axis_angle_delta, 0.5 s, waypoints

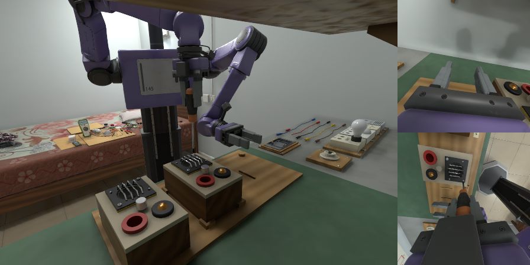R 464 28 1079, 0 0 -100, -78 -63 0, 30. L 524 203 948, 94 35 -6, 35 -94 0, 54. Camera 1036 -143 1184, -90 30 -32, 32 95 -4

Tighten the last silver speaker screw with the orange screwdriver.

right position: -0.2 -0.5 0.1; rotation: 0.00 0.00 1.00 58.3; gripper: 0.0
left position: 0.0 0.0 0.0
